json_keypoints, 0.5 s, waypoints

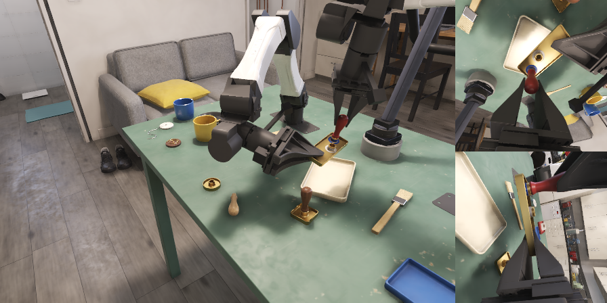R 289 38 111, -50 82 -27, -2 30 95, 8. L 222 34 171, -1 -22 -98, 74 -66 14, 21. Camera 713 426 450, -40 -76 -51, -87 49 -5
{"right": {"points": [348.9, -60.2, 143.7, 288.8, 34.0, 97.7, 288.2, 42.5, 124.7]}, "left": {"points": [223.2, 60.5, 287.8, 237.3, 20.4, 173.7, 206.9, 47.5, 167.8]}}

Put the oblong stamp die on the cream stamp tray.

{"right": {"points": [346.8, -63.0, 146.7, 285.6, 26.0, 85.1, 284.8, 44.7, 147.5]}, "left": {"points": [223.1, 60.5, 285.7, 233.0, 24.7, 170.6, 210.0, 45.2, 166.4]}}
